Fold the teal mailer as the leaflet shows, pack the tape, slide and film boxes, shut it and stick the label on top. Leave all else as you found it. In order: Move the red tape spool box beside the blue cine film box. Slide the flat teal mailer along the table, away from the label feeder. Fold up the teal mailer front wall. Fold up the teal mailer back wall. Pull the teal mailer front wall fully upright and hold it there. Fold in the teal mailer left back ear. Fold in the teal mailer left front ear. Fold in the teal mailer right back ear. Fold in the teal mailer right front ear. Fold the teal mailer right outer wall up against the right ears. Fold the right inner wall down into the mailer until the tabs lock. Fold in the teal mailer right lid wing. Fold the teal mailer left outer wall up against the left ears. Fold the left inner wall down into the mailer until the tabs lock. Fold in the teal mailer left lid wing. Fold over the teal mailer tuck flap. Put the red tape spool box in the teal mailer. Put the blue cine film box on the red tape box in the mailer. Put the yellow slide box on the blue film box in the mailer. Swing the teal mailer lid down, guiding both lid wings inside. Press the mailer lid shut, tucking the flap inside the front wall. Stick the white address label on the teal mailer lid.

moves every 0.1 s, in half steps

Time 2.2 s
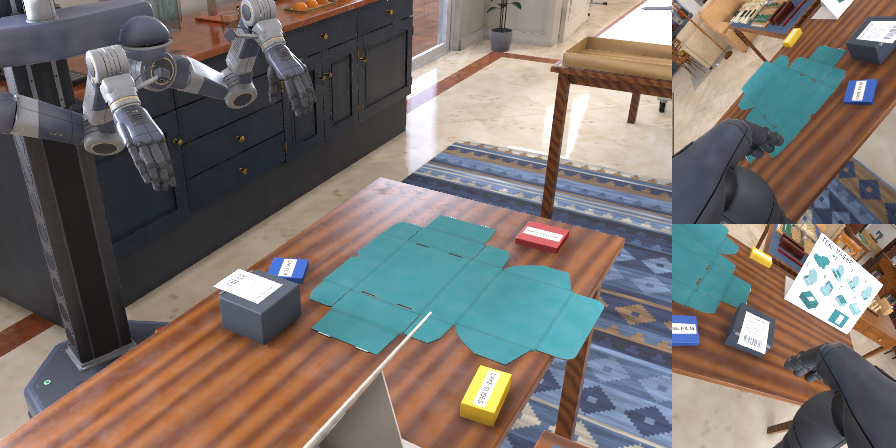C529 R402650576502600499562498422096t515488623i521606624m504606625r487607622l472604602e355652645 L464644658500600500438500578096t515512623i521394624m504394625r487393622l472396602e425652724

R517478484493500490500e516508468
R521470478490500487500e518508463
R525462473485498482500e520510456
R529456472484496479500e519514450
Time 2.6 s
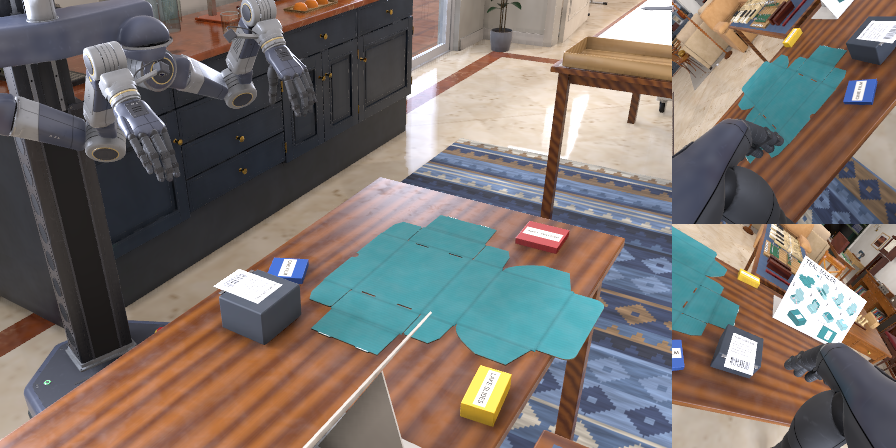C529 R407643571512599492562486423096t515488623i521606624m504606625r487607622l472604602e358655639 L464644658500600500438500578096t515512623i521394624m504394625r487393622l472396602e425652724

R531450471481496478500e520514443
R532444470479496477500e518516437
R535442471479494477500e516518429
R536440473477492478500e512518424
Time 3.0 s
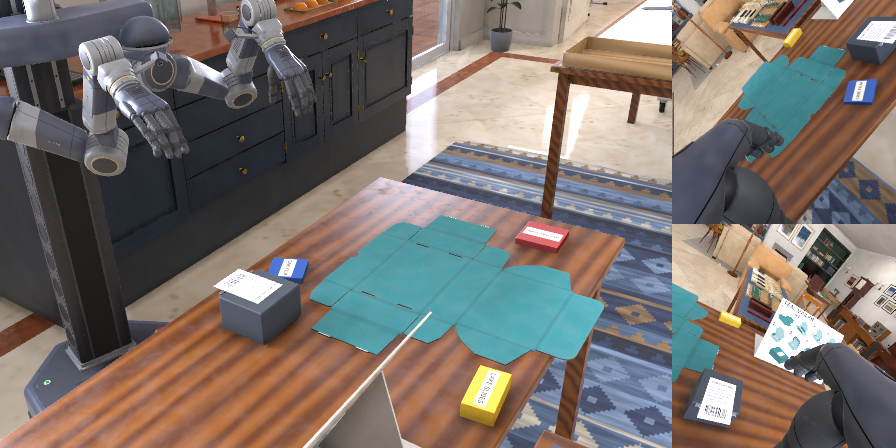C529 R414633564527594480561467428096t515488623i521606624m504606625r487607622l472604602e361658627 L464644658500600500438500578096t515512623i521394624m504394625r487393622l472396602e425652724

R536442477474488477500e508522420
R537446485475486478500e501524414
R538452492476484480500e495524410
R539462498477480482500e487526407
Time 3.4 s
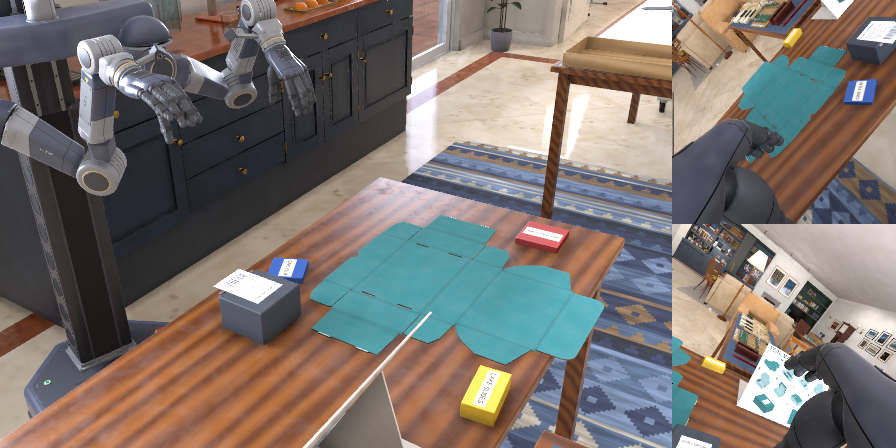C529 R424619558545582465560443444096t515488623i521606624m504606625r487607622l472604602e362663610 L464644658500600500438500578096t515512623i521394624m504394625r487393622l472396602e425652724

R540478506476478487500e479528404
R541494512481476491500e471528406
R535512515484474494500e461526408
R522524510487474499500e454524409
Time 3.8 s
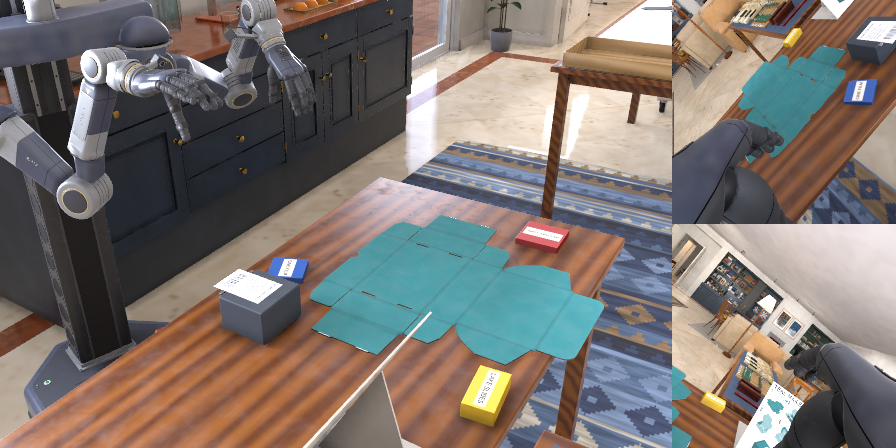C529 R433616559557573463563432464096t515488623i521606624m504606625r487607622l472604602e356668591 L464644658500600500438500578096t515512623i521394624m504394625r487393622l472396602e425652724

R502524490490482502500e451516410
R478512462493494503500e451506412
R463508442495500504500e448500414
R457510438496502506500e442498416
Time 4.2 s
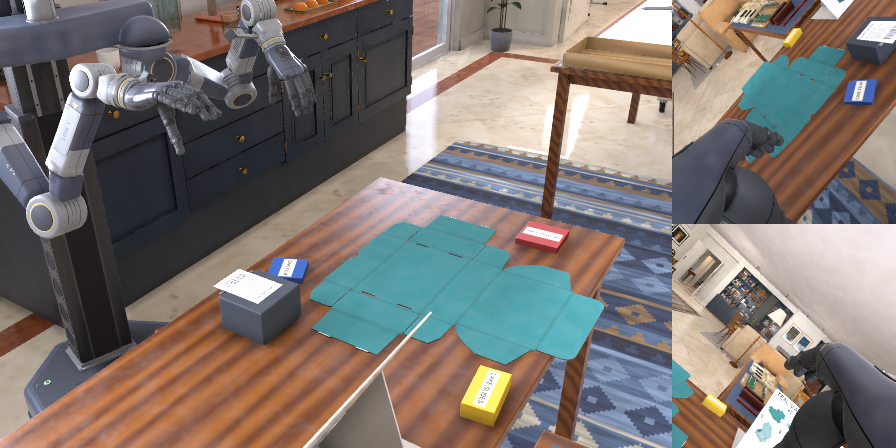C529 R429620552558572462568431473096t515488623i521606624m504606625r487607622l472604602e347669573 L464644658500600500438500578096t515512623i521394624m504394625r487393622l472396602e425652724

R453516440497502508500e435496420
R449522442498504510500e429496427
R448530442500504511500e422496434
R445536446501504513500e416494441
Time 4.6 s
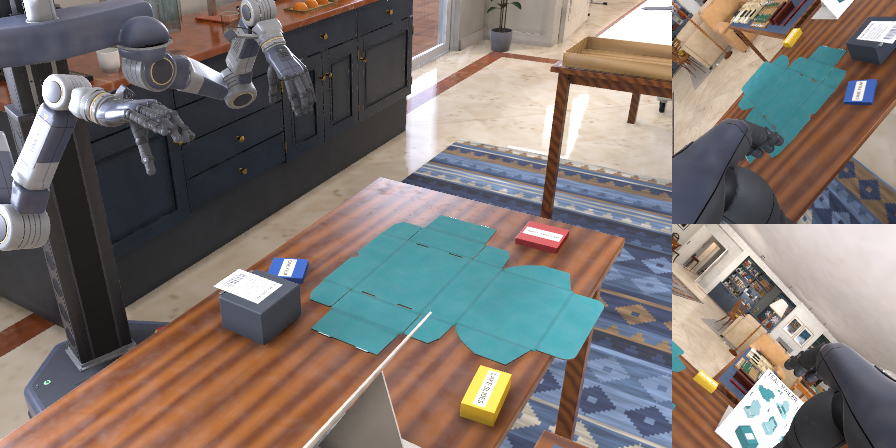C529 R418625538552575460571436472096t515488623i521606624m504606625r487607622l472604602e333668558 L464644658500600500438500578096t515512623i521394624m504394625r487393622l472396602e425652724

R440540450505504515500e413494449
R436546455506504517500e412494456
R435550457507506516500e410496466
R433554462510506517500e410496475
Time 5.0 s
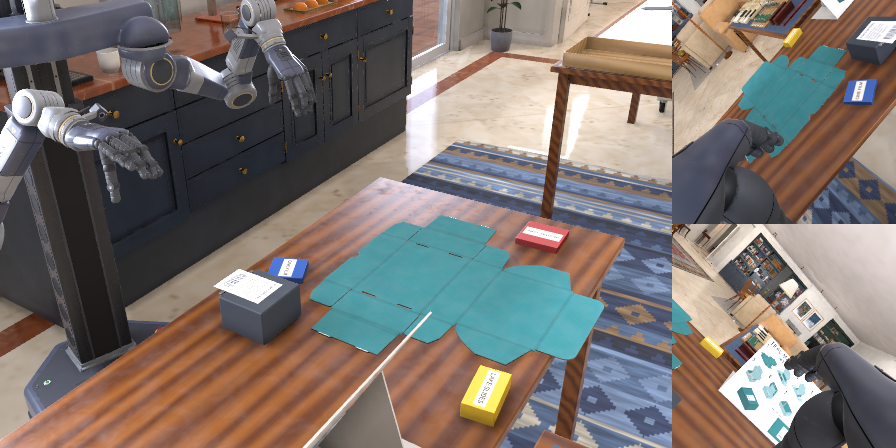C529 R406634528543581461577444468096t515488623i521606624m504606625r487607622l472604602e314667548 L464644658500600500438500578096t515512623i521394624m504394625r487393622l472396602e425652724

R431554468510506517500e408494482
R430556472512506517500e412494489
R428554478514506516500e415494497
R429554484516508515500e419494501
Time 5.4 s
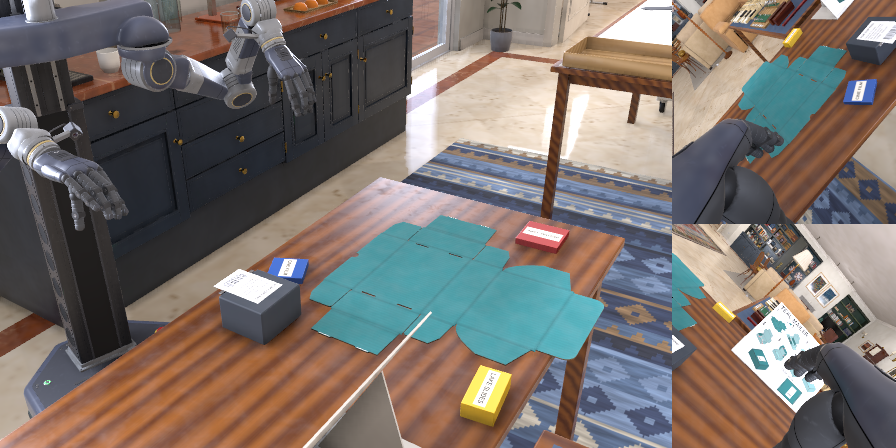C529 R388648520529590468582459459096t515488623i521606624m504606625r487607622l472604602e296665545 L464644658500600500438500578096t515512623i521394624m504394625r487393622l472396602e425652724

R431552487516508515500e424494506
R435550492516506515500e430494510
R437548498515506513500e437496515
R441544500516506510500e442496517
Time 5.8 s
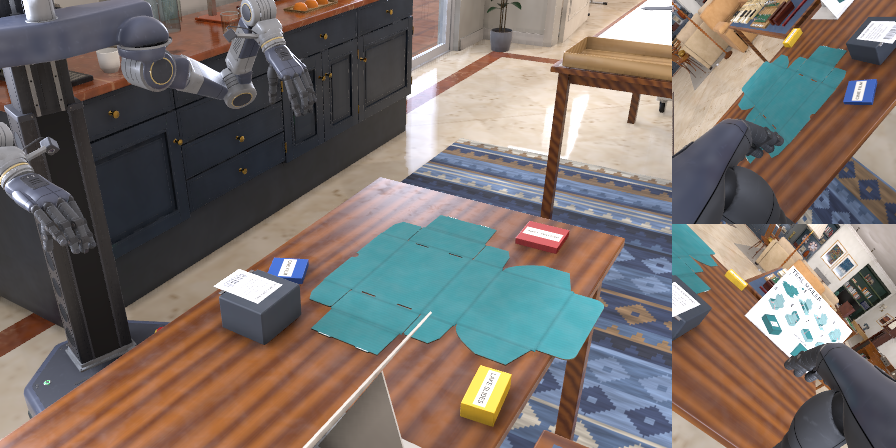C529 R373659518519596477583472451096t515488623i521606624m504606625r487607622l472604602e280664547 L464644658500600500438500578096t515512623i521394624m504394625r487393622l472396602e425652724

R446540502515506509500e447496518
R450534505515506509500e455496516
R456530509512506508500e462496517
R462526508511506506500e467496515
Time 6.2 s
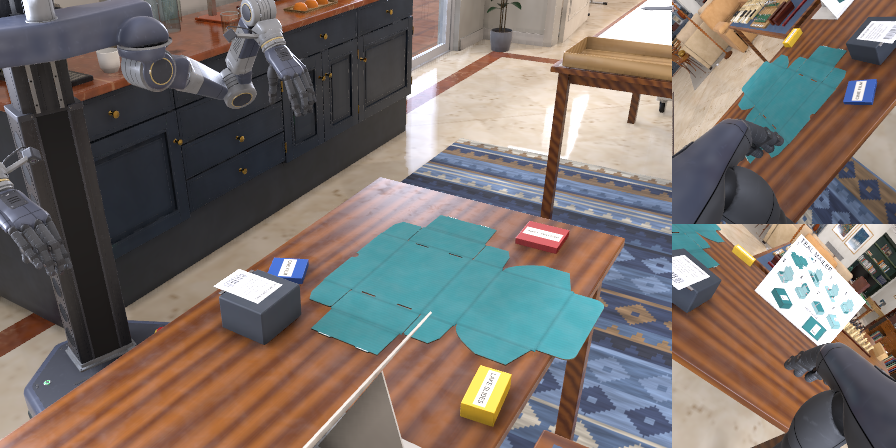C529 R362667519512598487582483445096t515488623i521606624m504606625r487607622l472604602e269663551 L464644658500600500438500578096t515512623i521394624m504394625r487393622l472396602e425652724

R468522508511504504500e473498514
R475518509509504505500e479498512
R482514508506502504500e486498508
R488508508e492500506
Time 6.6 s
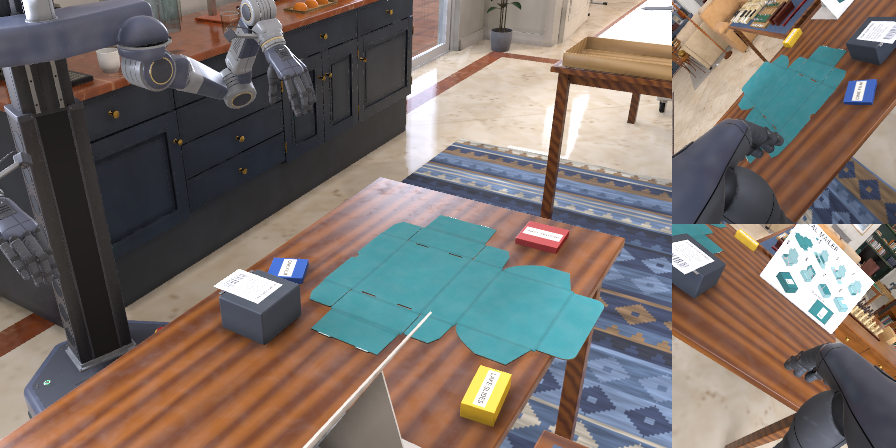C529 R356671520509599493580489442096t515488623i521606624m504606625r487607622l472604602e264663554 L464644658500600500438500578096t515512623i521394624m504394625r487393622l472396602e425652724

R495504504501502502500e496500502
R499500503
R501500502500500500500
hold
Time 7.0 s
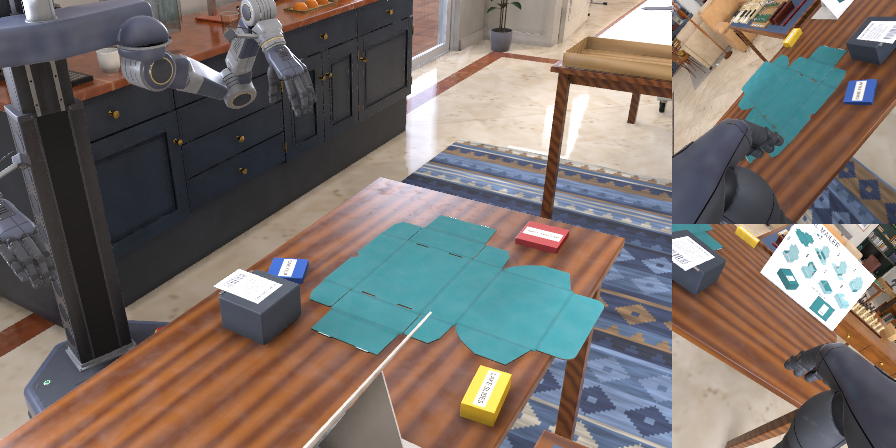C529 R355672520508599494580490441096t515488623i521606624m504606625r487607622l472604602e264662554 L464644658500600500438500578096t515512623i521394624m504394625r487393622l472396602e425652724

hold
R500500504
hold
B502504497
B506512490
